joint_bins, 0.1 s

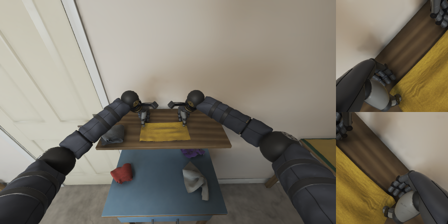R joints 72 21 -71 71 -128 69 -144, 681 -83 1142, -9 -2 -100, 97 22 -9, 34, tips 15 22 124, 21 72 125, 4 71 125, -12 71 121, -28 73 109. L joints 62 22 -53 74 42 -77 27, 677 127 1143, -9 3 -100, -98 19 9, 34, tips 15 -22 124, 21 -72 125, 4 -71 125, -13 -70 121, -27 -74 109. Torso joints 914. Base. Head 0 38. Camera 136 0 1638, 79 0 -62, 0 -100 0

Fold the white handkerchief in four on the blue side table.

128 128 128 127 128 128 128 91 128 128 128 128 128 128 128 128 128 128 128 128 128 128 128 128 128 128 127 128 128 128 92 128 128 128 128 128 128 128 128 128 128 128 128 128 128 128 128 128 128 128 128 128
